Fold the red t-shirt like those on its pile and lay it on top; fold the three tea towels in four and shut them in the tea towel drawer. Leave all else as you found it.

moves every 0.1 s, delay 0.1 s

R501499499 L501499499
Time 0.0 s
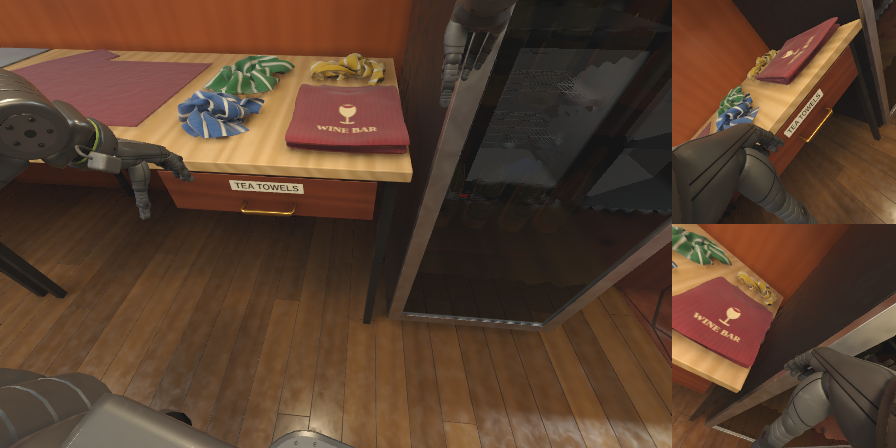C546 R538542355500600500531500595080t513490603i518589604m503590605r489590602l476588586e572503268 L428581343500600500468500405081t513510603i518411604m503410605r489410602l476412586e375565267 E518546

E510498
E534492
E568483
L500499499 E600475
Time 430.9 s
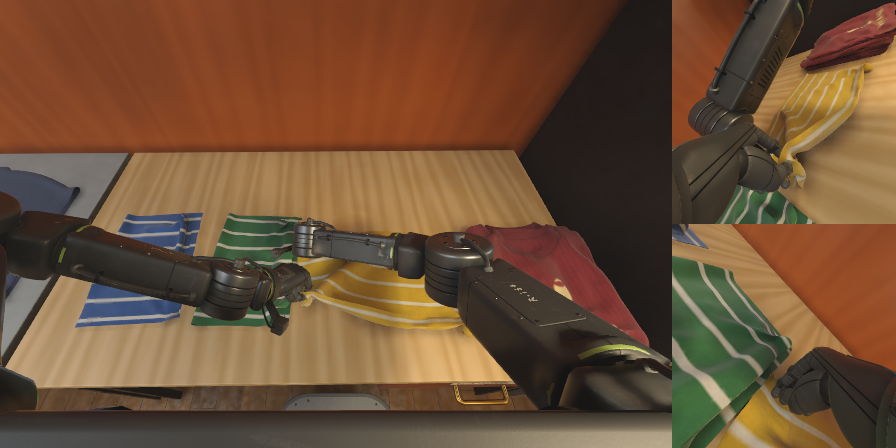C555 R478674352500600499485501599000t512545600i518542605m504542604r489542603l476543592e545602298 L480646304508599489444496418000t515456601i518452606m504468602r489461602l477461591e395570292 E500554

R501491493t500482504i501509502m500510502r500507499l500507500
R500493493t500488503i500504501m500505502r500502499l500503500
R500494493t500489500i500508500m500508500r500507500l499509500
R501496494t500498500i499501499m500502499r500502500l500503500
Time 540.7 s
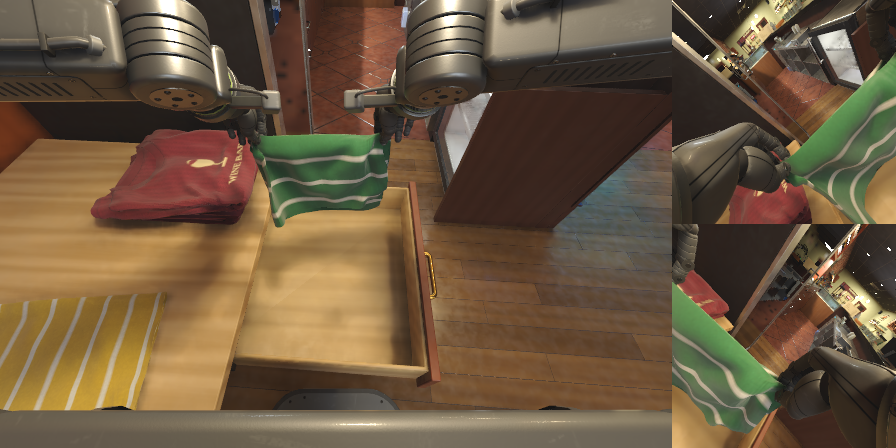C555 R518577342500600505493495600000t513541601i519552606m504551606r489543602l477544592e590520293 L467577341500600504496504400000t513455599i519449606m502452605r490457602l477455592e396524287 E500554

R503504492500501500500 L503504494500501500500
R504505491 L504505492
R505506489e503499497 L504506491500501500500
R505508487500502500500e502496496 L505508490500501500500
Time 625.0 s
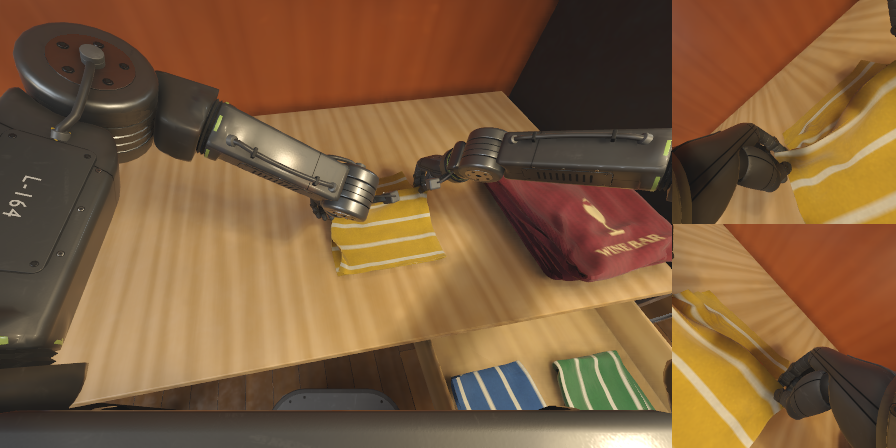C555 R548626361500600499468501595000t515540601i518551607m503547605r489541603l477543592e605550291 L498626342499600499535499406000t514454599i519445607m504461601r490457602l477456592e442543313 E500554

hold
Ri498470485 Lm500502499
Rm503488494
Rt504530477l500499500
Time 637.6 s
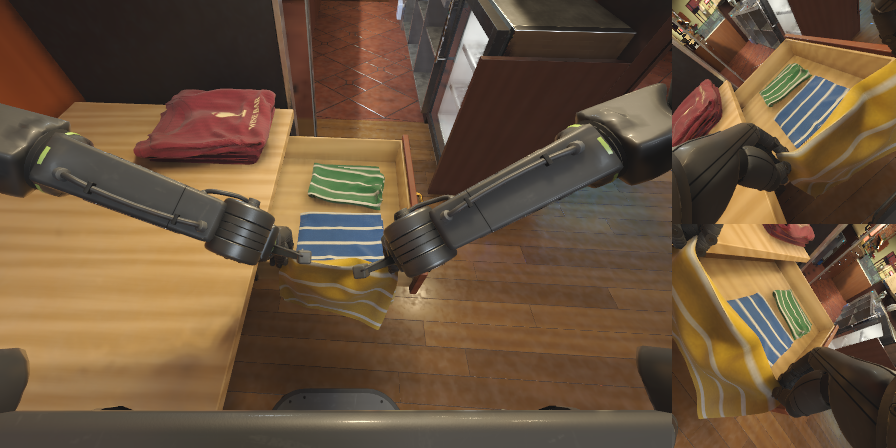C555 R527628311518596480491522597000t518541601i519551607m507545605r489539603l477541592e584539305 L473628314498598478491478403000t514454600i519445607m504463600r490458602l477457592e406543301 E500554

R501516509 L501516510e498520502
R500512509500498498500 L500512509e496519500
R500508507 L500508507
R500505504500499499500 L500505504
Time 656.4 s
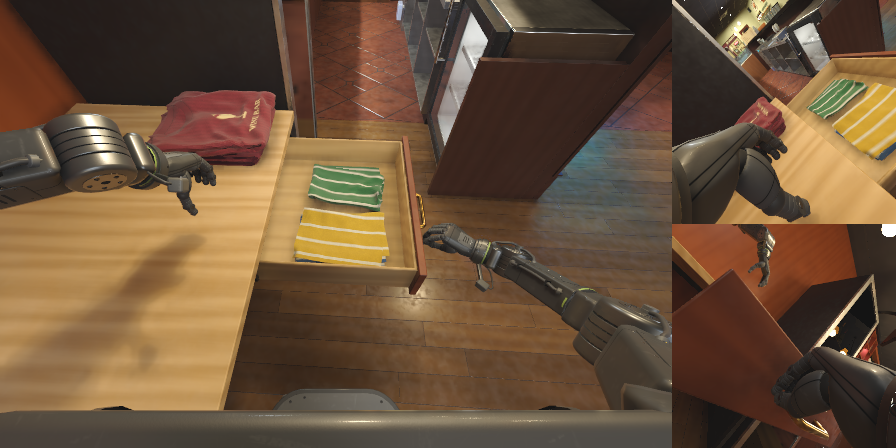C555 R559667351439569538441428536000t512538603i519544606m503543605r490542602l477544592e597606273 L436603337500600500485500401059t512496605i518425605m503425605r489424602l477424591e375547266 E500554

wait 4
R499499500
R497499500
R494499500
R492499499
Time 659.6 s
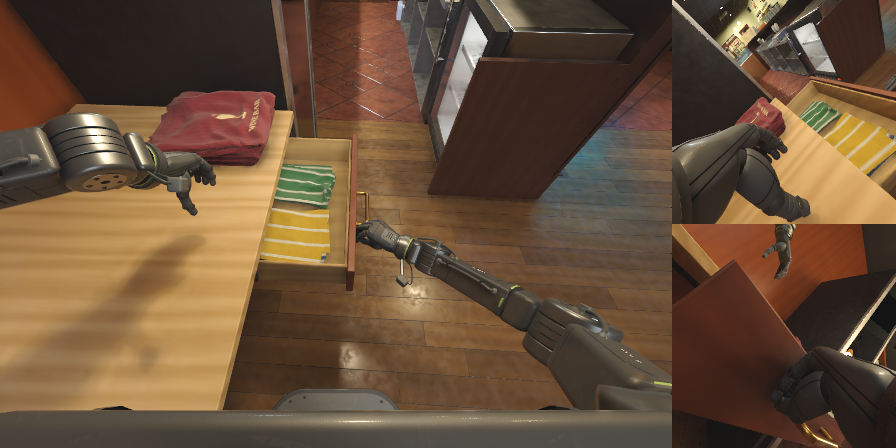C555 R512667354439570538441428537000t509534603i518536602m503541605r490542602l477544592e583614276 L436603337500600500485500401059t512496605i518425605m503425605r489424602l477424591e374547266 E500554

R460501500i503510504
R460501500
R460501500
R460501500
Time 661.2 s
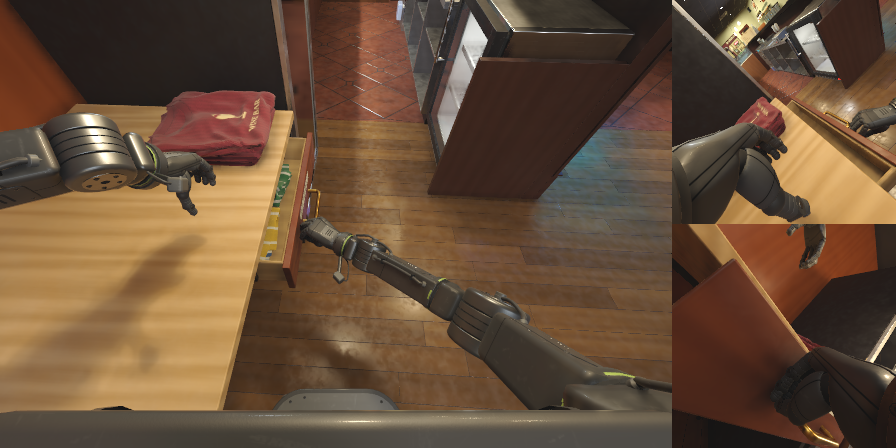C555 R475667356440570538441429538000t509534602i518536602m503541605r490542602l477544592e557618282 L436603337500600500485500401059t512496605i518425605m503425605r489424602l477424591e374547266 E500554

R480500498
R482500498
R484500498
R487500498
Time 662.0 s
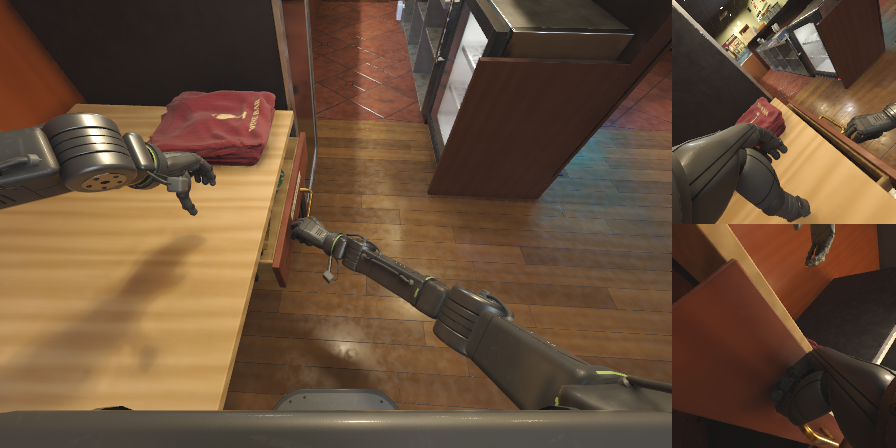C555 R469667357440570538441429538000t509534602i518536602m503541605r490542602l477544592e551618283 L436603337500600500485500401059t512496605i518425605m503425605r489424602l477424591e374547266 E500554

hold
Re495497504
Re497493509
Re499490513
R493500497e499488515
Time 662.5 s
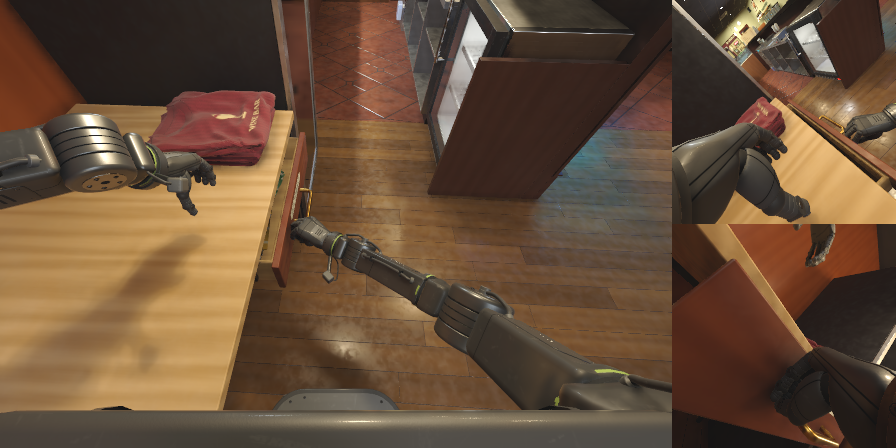C555 R469667357439570538441429538000t509534602i518536602m503541605r490542602l477544592e551617284 L436603337500600500485500401059t512496605i518425605m503425605r489424602l477424591e374547266 E500554

Re498487516
Re497486516
Re496485517
Re494483518
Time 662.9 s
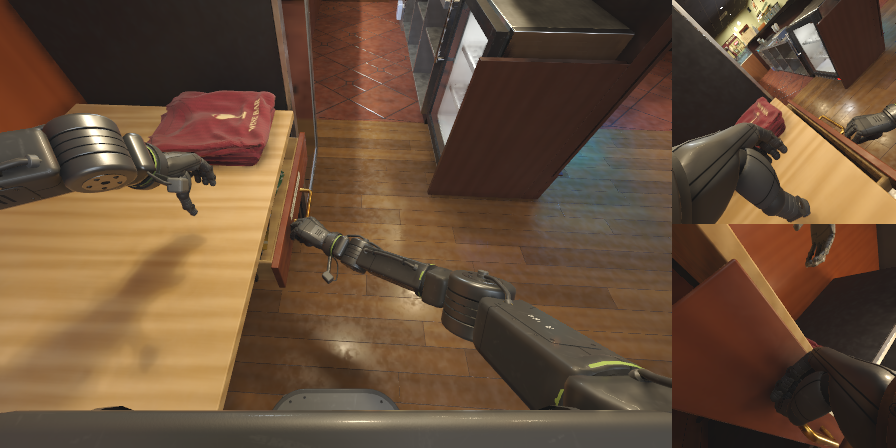C555 R469667356439570538441428538000t509534602i518536602m503541605r490542602l477544592e553613288 L436603337500600500485500401059t512496605i518425605m503425605r489424602l477424591e374547266 E500554

Re492482518
Re490481518
R492500498
R490500498
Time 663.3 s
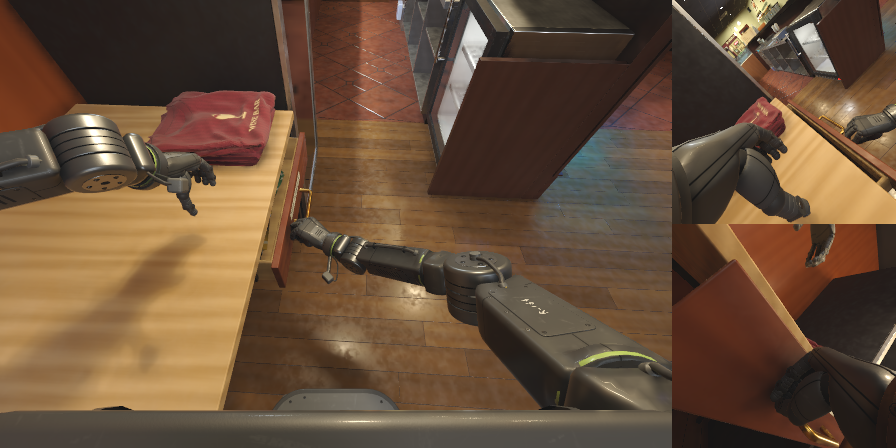C555 R469668356439570538441428538000t509534602i518536602m503541605r490542602l477544592e553608294 L436603337500600500485500401059t512496605i518425605m503425605r489424602l477424591e374547266 E500554

R488500498
R487500498
R486500498
R485500498
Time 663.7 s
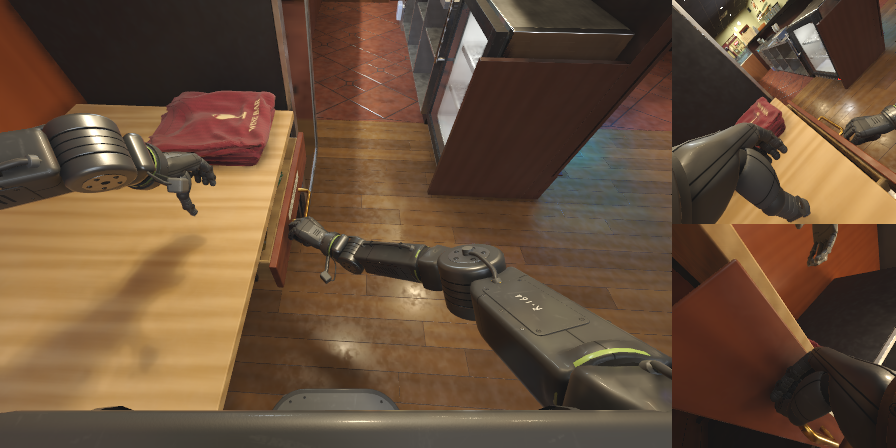C555 R468668357439570538441428538000t509534602i518536602m503541605r490542602l477544592e551606296 L436603337500600500485500401059t512496605i518425605m503425605r489424602l477424591e374547266 E500554

R485500498
R485500498
R485500498
R485500498
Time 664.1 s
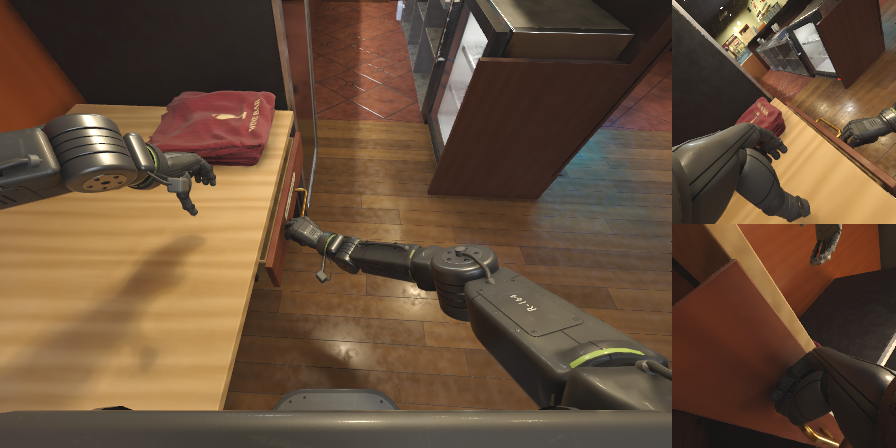C555 R465668357439570538441429538000t509534602i518536602m503541605r490542602l477544592e548606295 L436603337500600500485500401059t512496605i518425605m503425605r489424602l477424591e374547266 E500554

R486500498
R486500498
R486500498
R485500498
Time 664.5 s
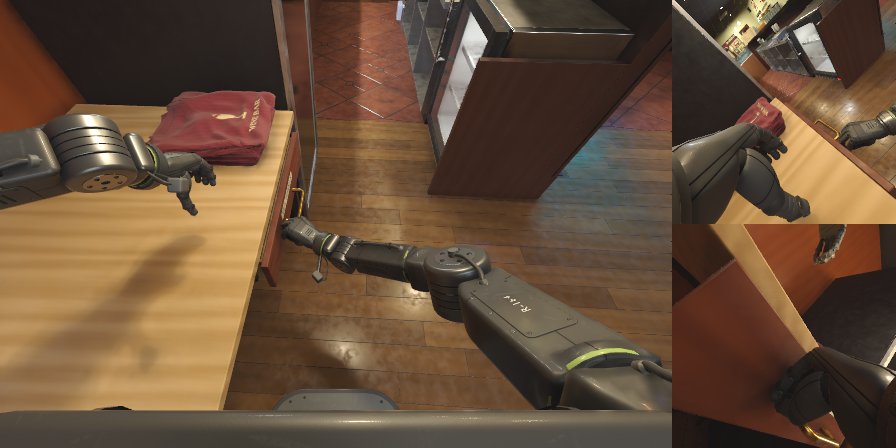C555 R463668357439570538441429538000t509534602i518536602m503541605r490542602l477544592e545606295 L436603337500600500485500401059t512496605i518425605m503425605r489424602l477424591e374547266 E500554

R485500498
R485500498i503510504
R486500498
R486500498
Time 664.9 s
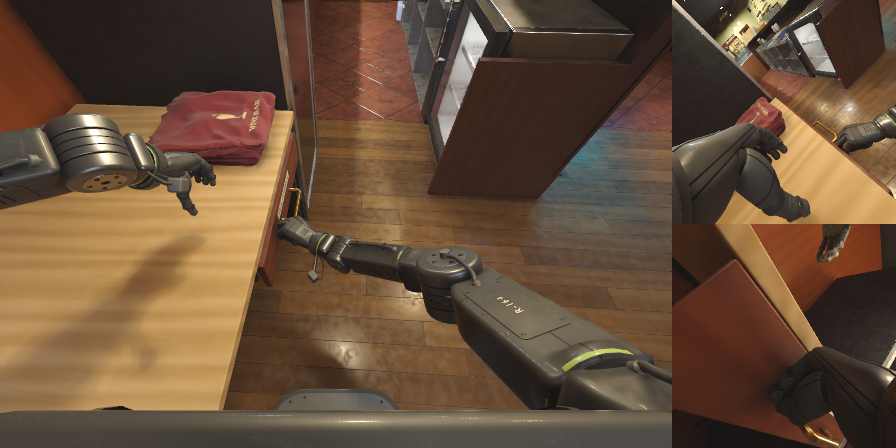C555 R460668357439570538441428538000t509534602i518536602m503541605r490542602l477544592e542606295 L436603337500600500485500401059t512496605i518425605m503425605r489424602l477424591e374547266 E500554

R486500498t500502499e484503494
R485500498e483504494
R486500498e483503493
R486500498e483502494
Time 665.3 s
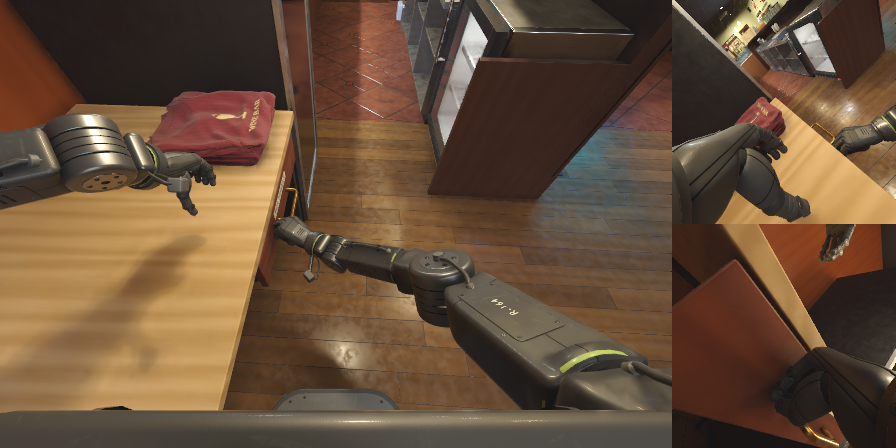C555 R458667357439570538441428538000t509533602i518536602m503541605r490542602l477544592e539607294 L436603337500600500485500401059t512496605i518425605m503425605r489424602l477424591e375547266 E500554

R486500498e481501494
R484500498e479501494
R499500499m500503501
R500501498
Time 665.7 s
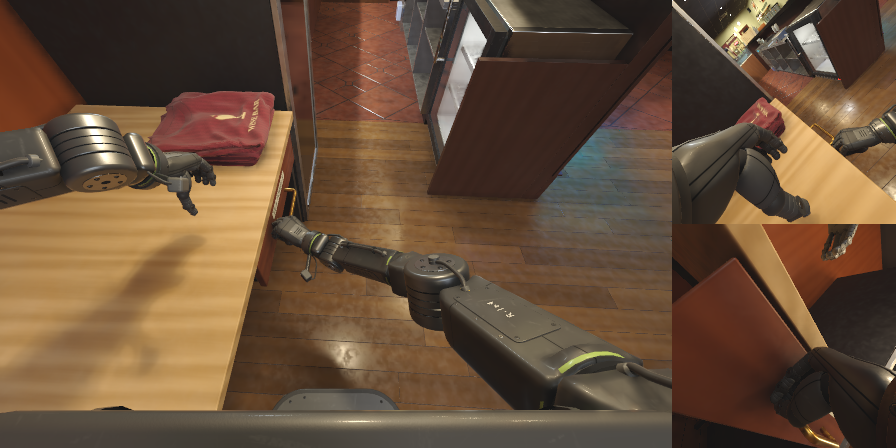C555 R456667358439570538441428538000t508532602i517533601m503539603r490542602l477544592e536608293 L436603337500600500485500401059t512496605i518425605m503425605r489424602l477424591e374547266 E500554

hold
hold
hold
hold
R499499496
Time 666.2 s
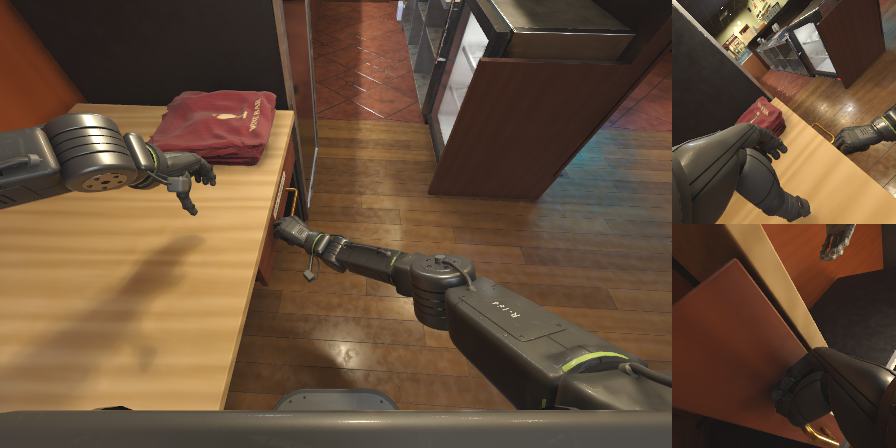C555 R458668358439570538441429538000t509533602i518536602m503541604r490542602l477544592e539608293 L436603337500600500485500401059t512496605i518425605m503425605r489424602l477424591e375547266 E500554

R502498495
R510498494t500499500i503511504m500503501r500501500l500501500
R518496492t500494501i503513504m500505501r500505500l499505500
R528494490t500489501i501514502m500508500r500508500l500506500
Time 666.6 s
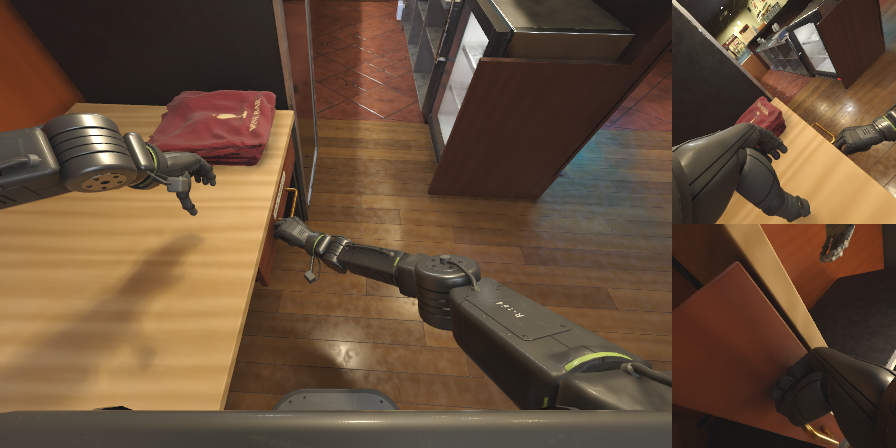C555 R459668356440570538441429538000t509534602i519539604m503543605r490542602l477544592e543608292 L436603337500600500485500401059t512496605i518425605m503425605r489424602l477424591e375547265 E500554

R535493489501500500500t501492501m500506500l500506500
R539491487500501499500t501492501i499508500m500508500r500508500l500508500
R539489486499503498500t502496501i499504500m500505500e553502490
R538487484498504497500t502494501i499506500m500507500r500508500l500508500e552505482
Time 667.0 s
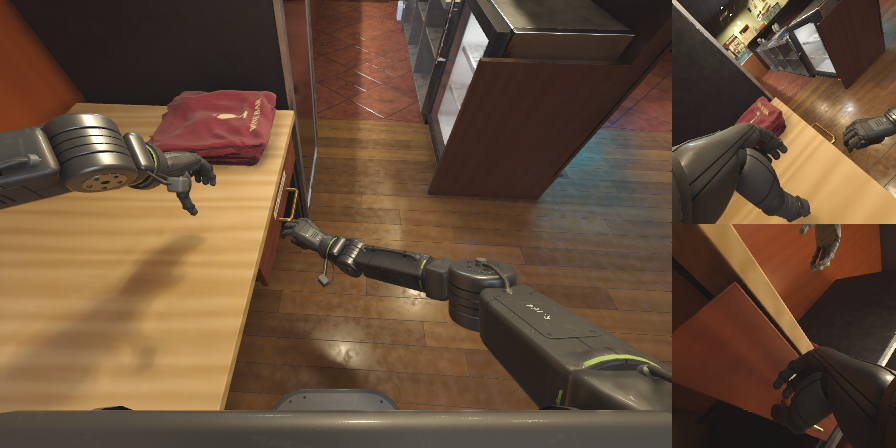C555 R469666353440570538441429538016t509524603i520553606m503551605r490551602l477552592e557610291 L437603337500600500485500401059t512496605i518425605m503425605r489424602l477424591e375547266 E500554

R537485484497506497500t501498501i499502500m500503500r500504500l500504500e548510473
R536483483496506496500t501494500i499507500m500507500r500508500l500508500
R535481483496507496500t501499500i499502500m500502500r500502500l500503500
R533479483497506496500t501494500i499506499m500507500r500507500l500507500
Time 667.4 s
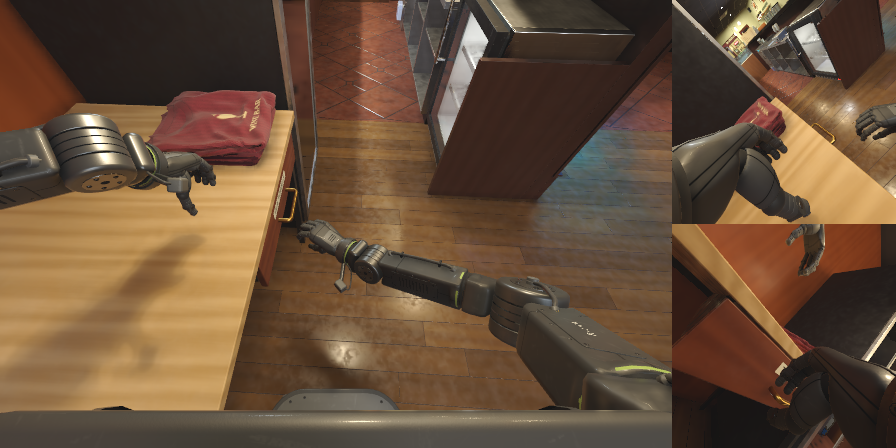C555 R480662349445574539440433544027t511519604i519559606m503558605r490559602l477560592e573613283 L436603337500600500485500401059t512496605i518425605m503425605r489424602l477424591e375547266 E500554

R533478483497507496500t501499500i499501499m500502500r500502500l500502500
R534478484497507495500t501494500i500506500m500507500r500507500l500506500
R534478485497508495500t501498500i500502500m500502500r500502500l500502500
R532477485496508495500t500493500i500507500m500507500r500507500l500506500
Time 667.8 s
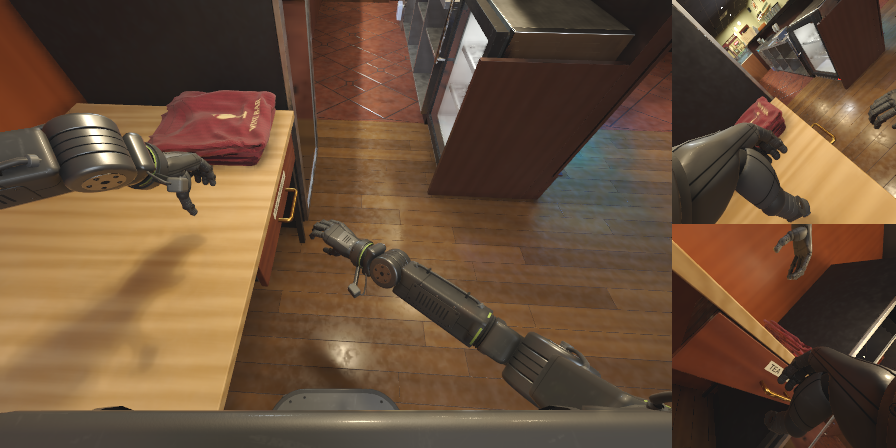C555 R490655343451578539441437550036t512515604i518563605m503564605r490564602l477565592e577624263 L436603337500600500485500401059t512496605i518425605m503425605r489424602l477424591e375547266 E500554

R528475485496509495500t500498501i500502500m500502500r500502500l500503500
R524475485496508495500t500494500i500506500m500506500r500506500l500507500
R520475486497508496500t500498500i500502500m500502500r500501500l500502500
R516477488497507497500t500493500i500507500m500507500r500507500l501503500
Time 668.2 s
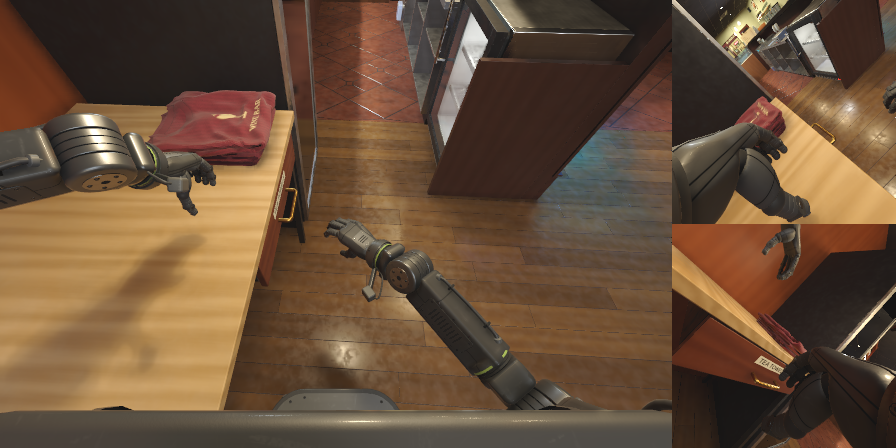C555 R500648339459582540442443558046t512510605i518569606m503569606r489569602l477572592e575628248 L436603337500600500485500401059t512496605i518425605m503425605r489424602l477424591e375547266 E500554

R512481490498505497500t500498500i500502500m500502500r500502500l500501500
R508485492498504498500t500493500i500506500m500506500r500507500l500506498
R505490494t500493500i500507500m500507500r500507500l500507497
hold
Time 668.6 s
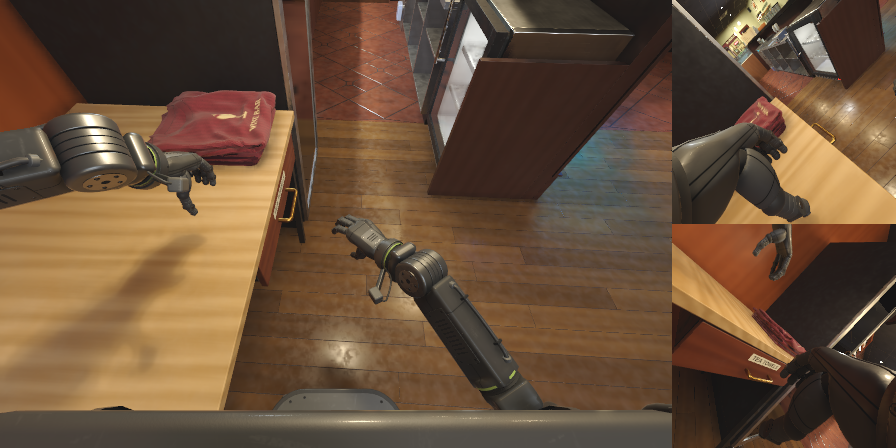C555 R504642335465585540443447563057t512505605i518574606m503574606r489575602l477576591e573629243 L436603337500600500485500401059t512496605i518425605m503425605r489424602l477424591e375547266 E500554

hold
hold
Rl499503499
hold
hold
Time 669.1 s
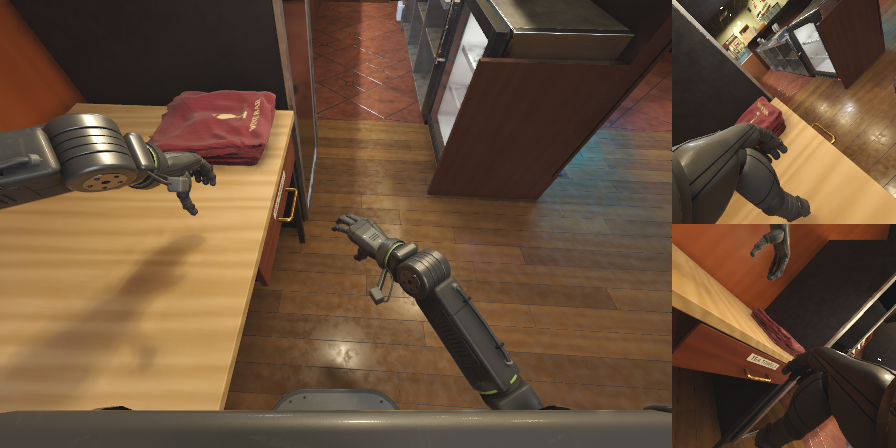C555 R505640335466585540444448564069t512498605i518580606m503580606r489581602l477579590e573630242 L436603337500600500485500401059t512496605i518425605m503425605r489424602l477424591e375547266 E500554

hold
hold
R501499500
hold
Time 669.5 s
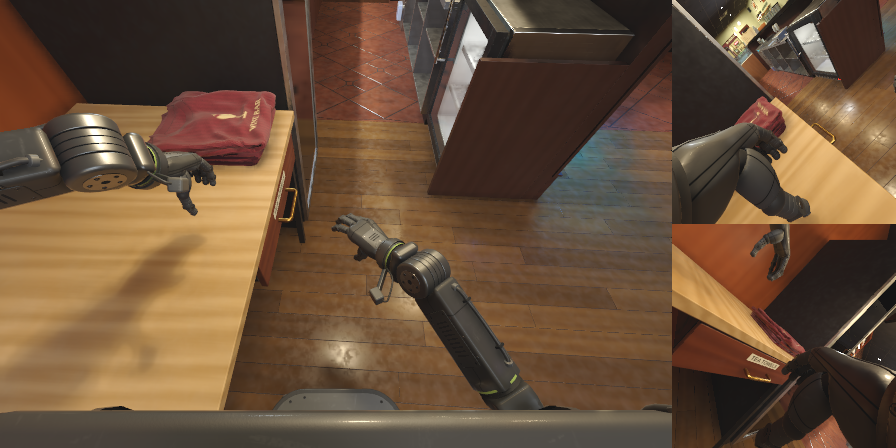C555 R505640335466585540444448564069t512498605i518580606m503580606r489581602l477582589e573630242 L436603337500600500485500401059t512496605i518425605m503425605r489424602l477424591e375547266 E500554

R501500500
hold
hold
hold
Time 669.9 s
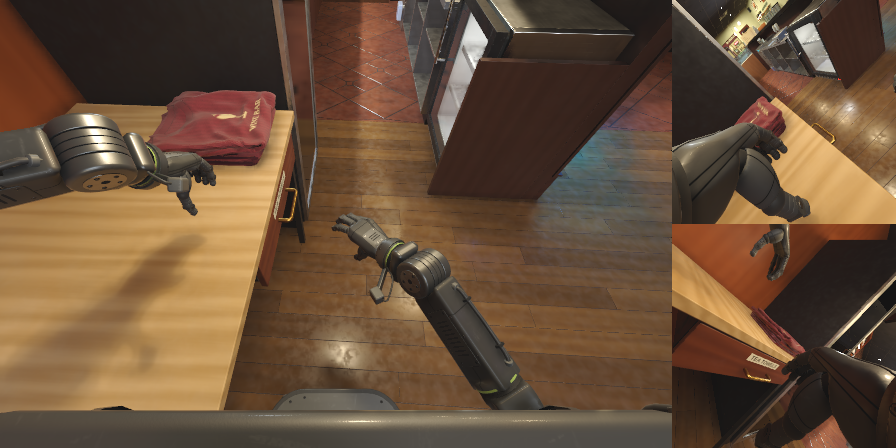C555 R505640335466585540444448564069t512498605i518580606m503580606r489581602l477582589e573630242 L436603337500600500485500401059t512496605i518425605m503425605r489424602l477424591e375547266 E500554

hold
hold
R501499499
done
